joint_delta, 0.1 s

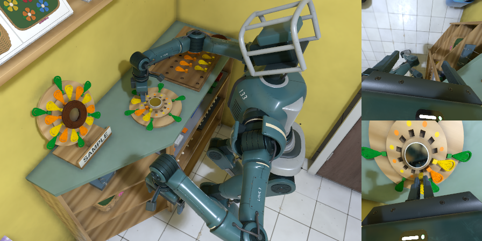R joints 89 10 -81 68 -94 97 -143, 537 -22 870, 1 1 -100, -34 94 1, 10. L joints 146 96 -122 117 -83 114 -90, 309 445 935, 0 -1 -100, 91 -40 0, 110. Torso joints 262. Base. Camera 192 827 1840, 12 -61 -78, -97 -23 3

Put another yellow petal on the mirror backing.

R493501496502496493501490 B500500500
